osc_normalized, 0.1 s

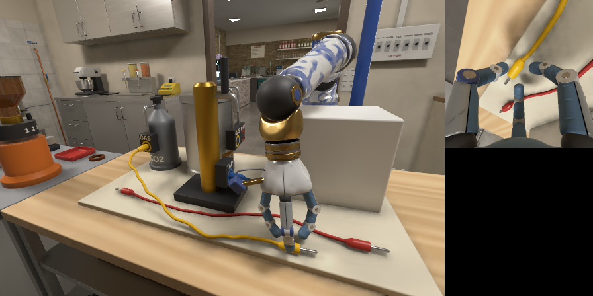R 730 -10 824, 14 16 -98, -98 -13 -16, 37, tips 0 -27 147, 23 13 147, -23 13 147. Base. Camera 1056 20 1114, -84 -42 -34, -43 90 -4

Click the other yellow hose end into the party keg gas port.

[0.002, 0.006, -0.023, 0.000, 0.000, 0.000, 0.48, 0.000, 0.000, 0.000, 0.000, 0.000, 0.000, 0.000, 0.000, 0.000, 0.000, 0.000, 0.000]
